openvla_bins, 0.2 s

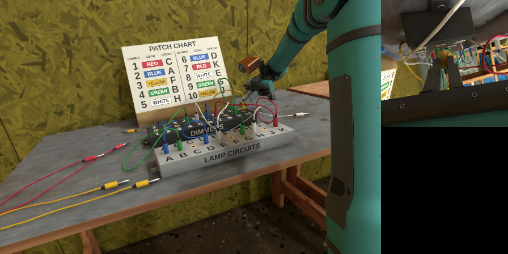R 215 -97 821, -66 68 -31, 60 23 -77, 12. Camera 312, -11 -92 -36

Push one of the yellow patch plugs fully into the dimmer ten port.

128 131 129 128 128 128 0
